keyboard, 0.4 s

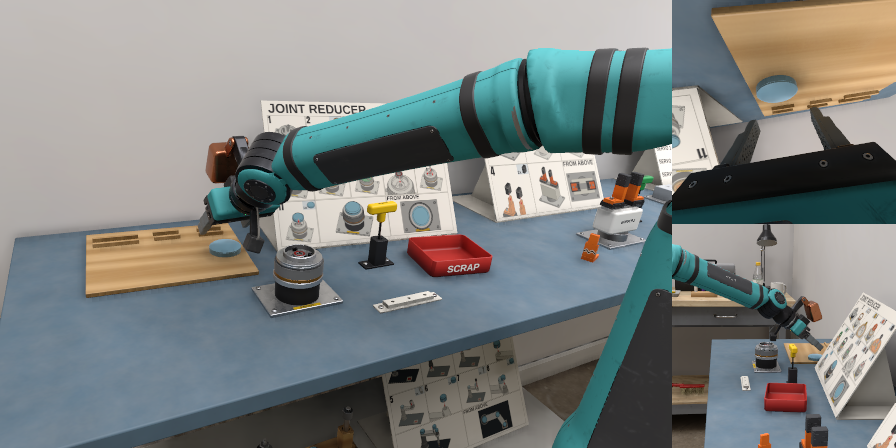R -175 344 823, -43 67 61, -82 0 -58, 71. Camera 1258, 3 37 93, 100 -8 0

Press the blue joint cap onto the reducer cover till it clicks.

> f6 w1
